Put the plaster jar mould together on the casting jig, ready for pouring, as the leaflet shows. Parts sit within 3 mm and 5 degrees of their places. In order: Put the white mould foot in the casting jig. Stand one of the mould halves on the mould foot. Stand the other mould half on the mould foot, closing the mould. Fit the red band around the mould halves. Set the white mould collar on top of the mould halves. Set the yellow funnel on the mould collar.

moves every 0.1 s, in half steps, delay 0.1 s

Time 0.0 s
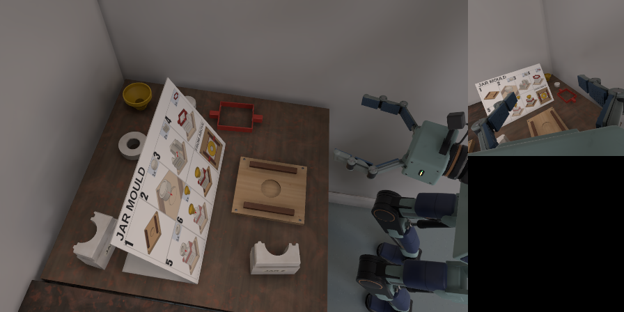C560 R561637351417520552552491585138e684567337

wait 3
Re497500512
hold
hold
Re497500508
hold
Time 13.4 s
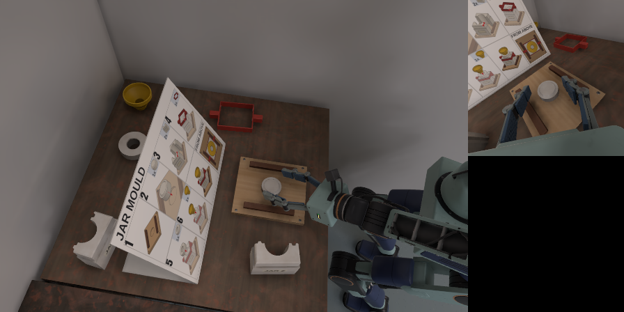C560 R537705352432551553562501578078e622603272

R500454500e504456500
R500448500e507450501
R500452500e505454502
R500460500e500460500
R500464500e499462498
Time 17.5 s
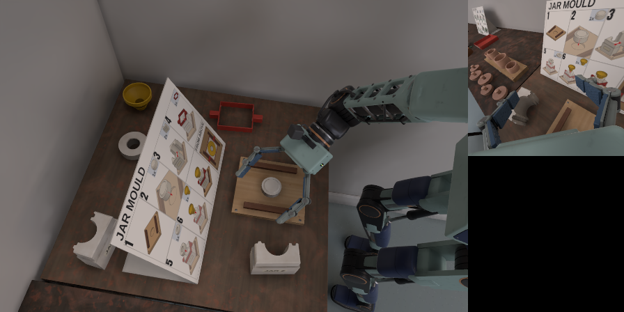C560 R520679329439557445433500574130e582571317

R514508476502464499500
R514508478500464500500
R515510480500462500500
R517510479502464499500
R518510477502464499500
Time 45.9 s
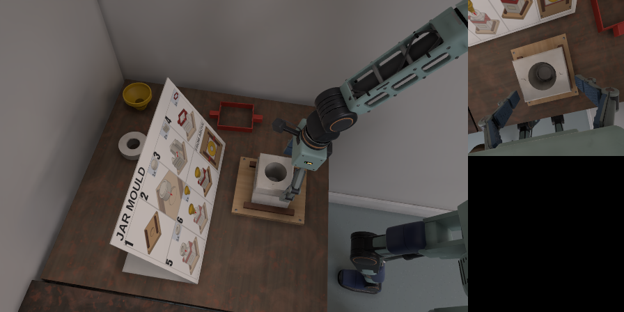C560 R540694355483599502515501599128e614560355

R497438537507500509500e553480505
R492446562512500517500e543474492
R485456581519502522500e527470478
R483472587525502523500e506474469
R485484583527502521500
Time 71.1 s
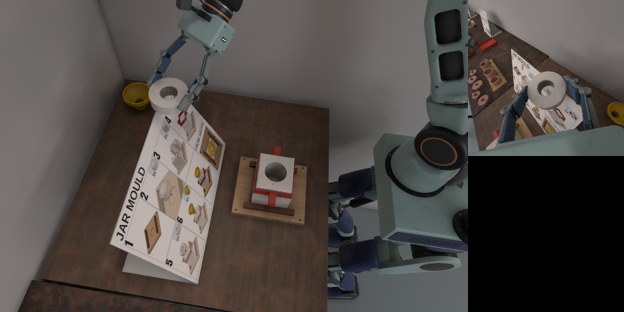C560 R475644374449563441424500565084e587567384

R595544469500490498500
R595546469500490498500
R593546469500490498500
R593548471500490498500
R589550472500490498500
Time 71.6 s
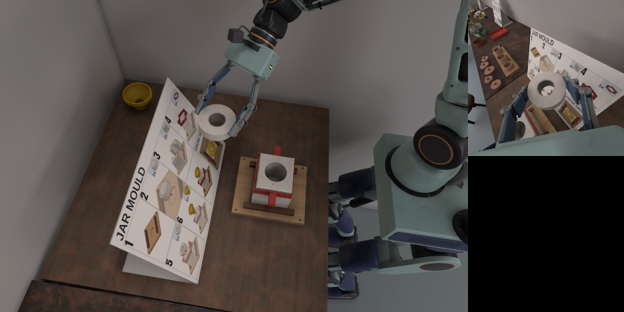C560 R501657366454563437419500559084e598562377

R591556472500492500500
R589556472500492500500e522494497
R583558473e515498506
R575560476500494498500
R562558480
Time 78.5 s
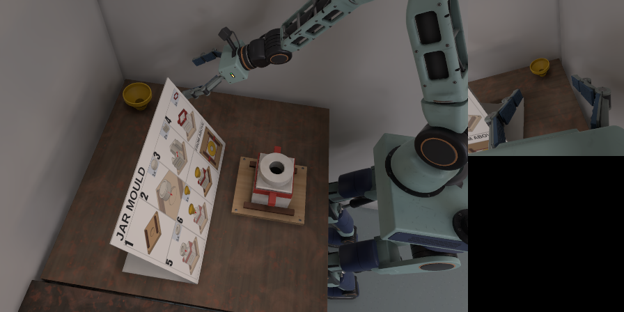C560 R472687429419557516518497598118e578576392

R393532500500514502500e395556439
R398538495501508504500e406564446
R413540496499502504500e425564468
R425540496499498504500e445562493
R443536500e463552507
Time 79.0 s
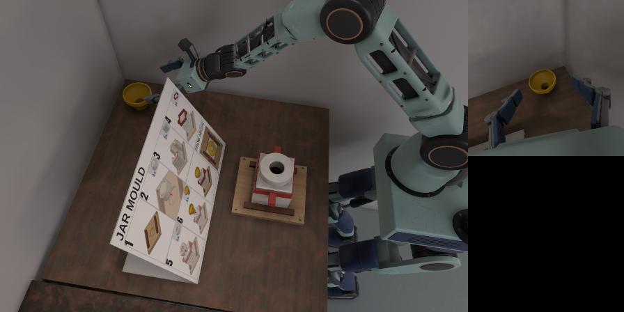C560 R444697429419555521525500597118e551594381

R462532501e475542507
R480520501e486524502
Re494508499
hold
hold
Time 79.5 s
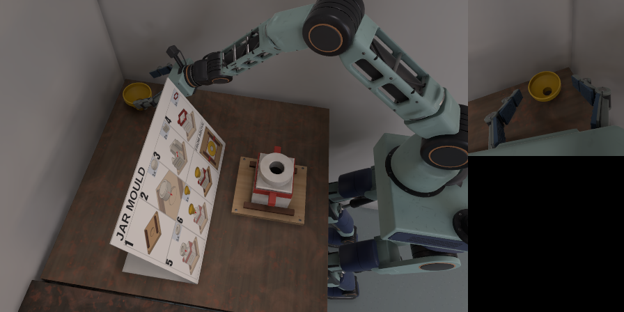C560 R439701429419555521525500597118e548600383

R488514502
R476524501500498500500
R468530502
R470526504
R476522501
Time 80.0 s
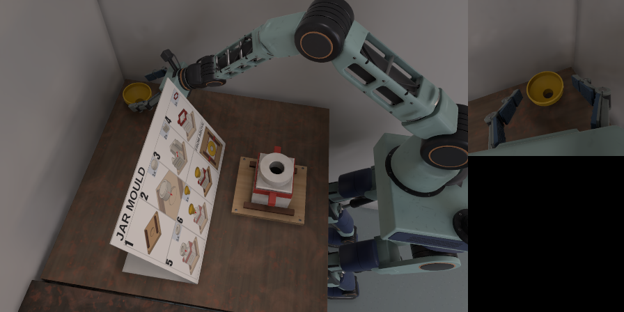C560 R433707430419555520524500597118e544607384

R484516500
R492508499
hold
hold
hold
R500500500498500500460
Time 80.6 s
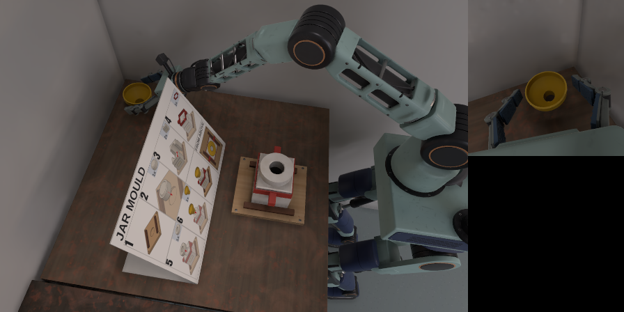C560 R431709430419555520524500597118e543610384

R500500500498500500460
R500500502500500500460
R500500500500500500460
R500500500500500500460
R500500500500500500490
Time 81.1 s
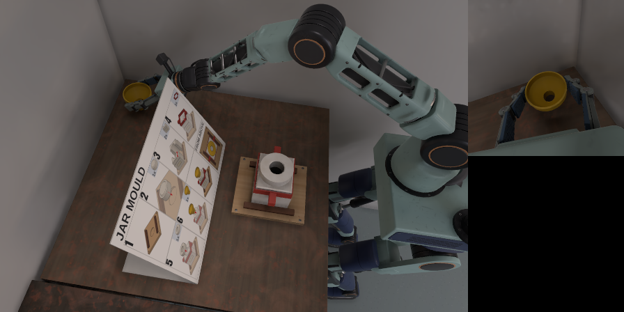C560 R431709430419555520524500597086e543610385

R502498500500500500490
R508482499500500500490
R516466500
R534454499
R554450499500498500500
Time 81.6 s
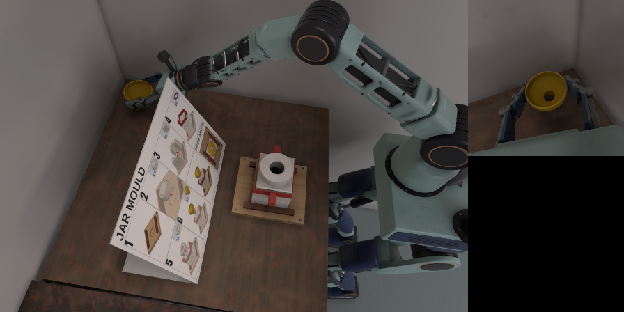C560 R432706430419554520524500597086e545607384

R572448496500496500500
R586448496500494500500
R594452495500490498500
R596456493500486498500e573436520
R595458485500482500500
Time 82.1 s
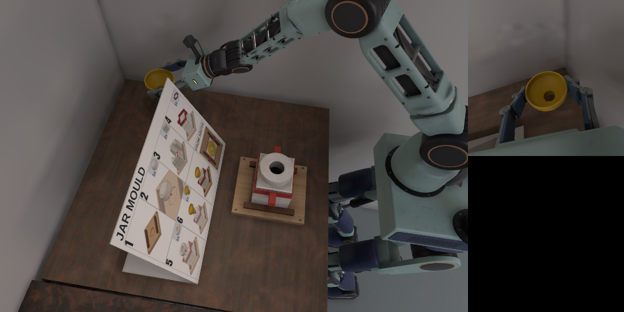C560 R456691429418554516519500598086e562584384

R596456477498480500500
R590458466498476498500
R589462456500474498500
R583464442500472500500
R578466433498470500500
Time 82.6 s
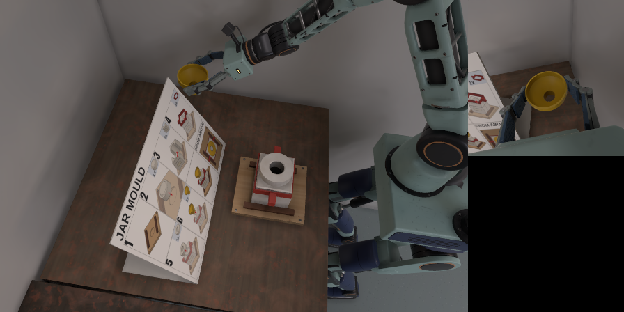C560 R479680422416555502501499600086e577572384

R571468428498466498500
R568470418498464500500
R561474413500464500500
R557476412500462500500
R557478412498460498500
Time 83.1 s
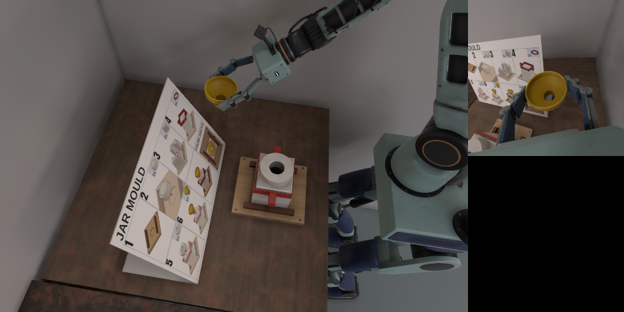C560 R500671399420554474469499595086e593563376

R555482416498460498500
R554484418500460500500
R554486420500460500500
R556490424498460500500
R557496426498460498500
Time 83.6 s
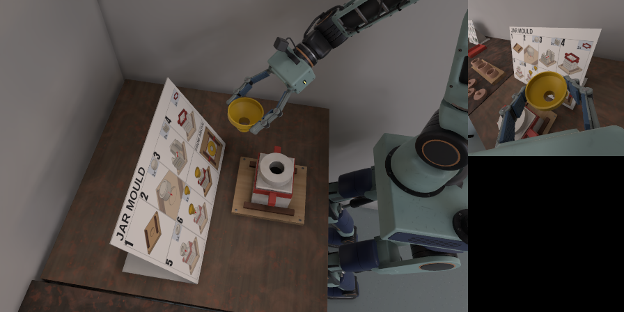C560 R514666379433554450440499580086e598560372

R557502428500462498500
R555508432500462500500
R551514441498464500500
R544522452498470500500
R530526468500482500500
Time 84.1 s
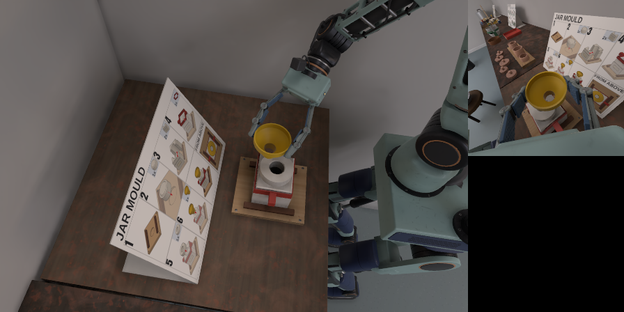C560 R529667360454554430416500555086e599560370

R516524482
R505516493
hold
hold
hold
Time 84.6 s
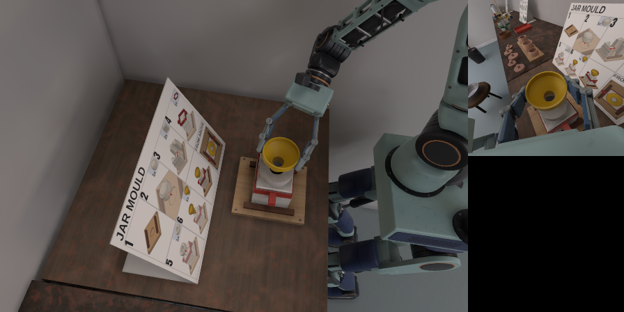C560 R533672355459554426412500548086e596561372

R502502502500500498500
R502506502
R502508502502500498500
R502510502
R502510502
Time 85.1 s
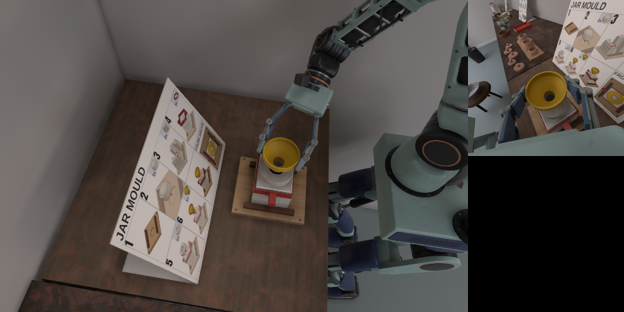C560 R534674356460555427412501548086e595561373

R500510502
R500510500
R500510500
R500510500
R500510500
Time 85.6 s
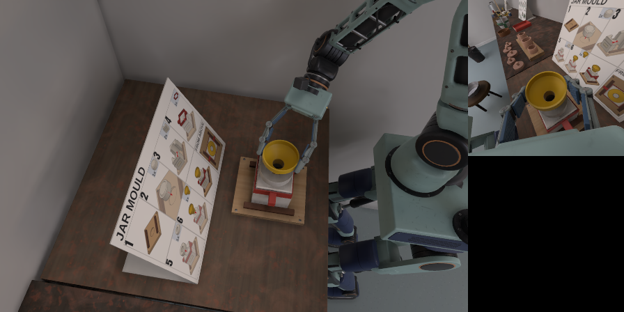C560 R534677356460555427412501548086e593562375

R500510500
R500510500
R500508500
R500506500
R500506500
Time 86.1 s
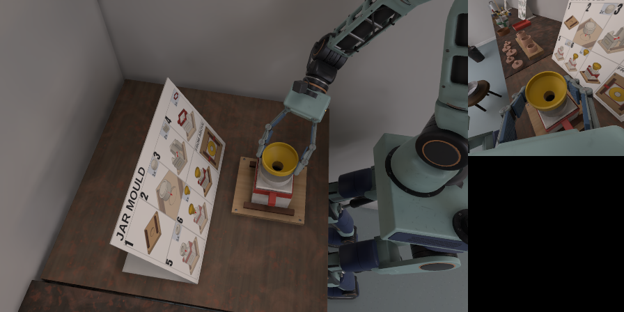C560 R534679356460555427412501548086e591563376

R500506500
hold
hold
R500502500500500500540
R500502500500500500540
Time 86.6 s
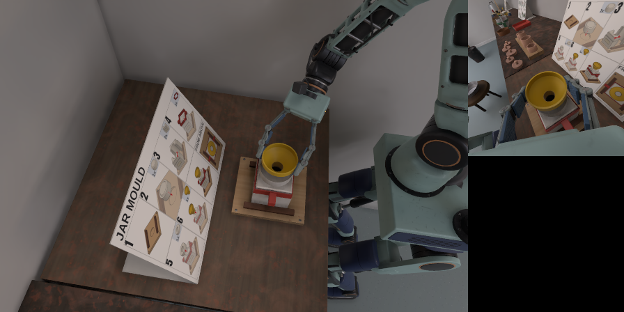C560 R534680356460555427412501548086e591564377

R500502500500500500540
R500500500500500500540
R500500500500500500532
hold
hold
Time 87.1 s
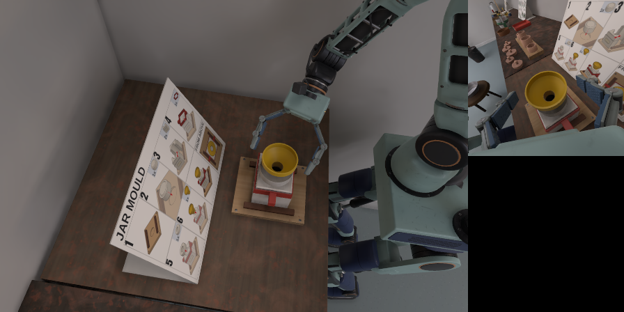C560 R534680356460555426412501548138e591564377

hold
R503490506
R508470513
R511450523
R516434530
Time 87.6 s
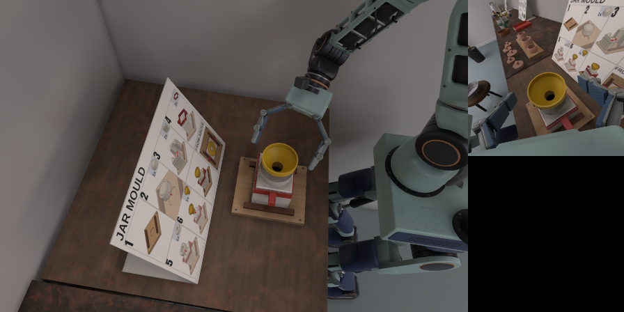C560 R535675358460555427412501548138e593563376

R518428532
R516430530
R514440526
R511454521
R506472511
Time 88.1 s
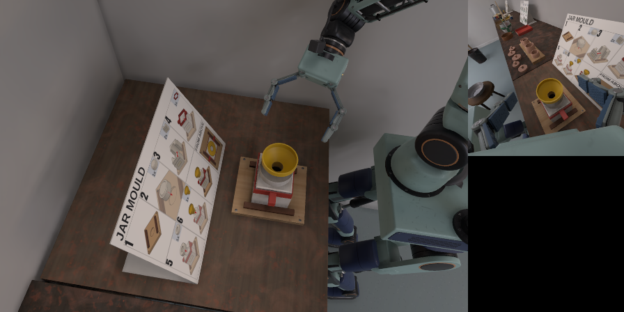C560 R539656366460555427413501548138e606557366

R503488504
R500498502500500500500
hold
hold
hold
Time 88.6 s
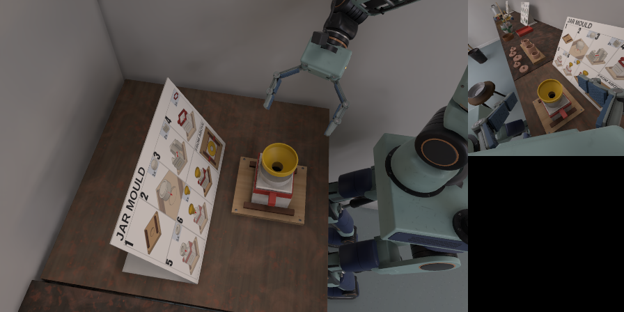C560 R540655367460555427412501548138e607557366

hold
hold
hold
hold
hold
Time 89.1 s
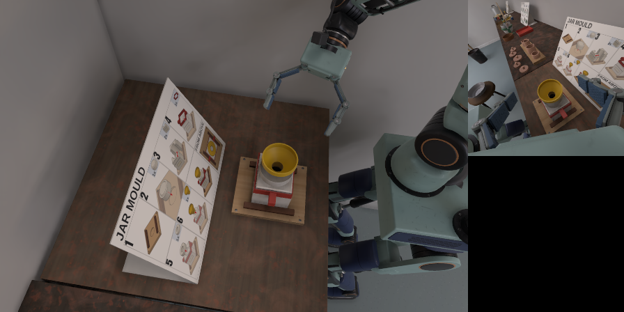C560 R540655367460555427412501548138e607557366

done
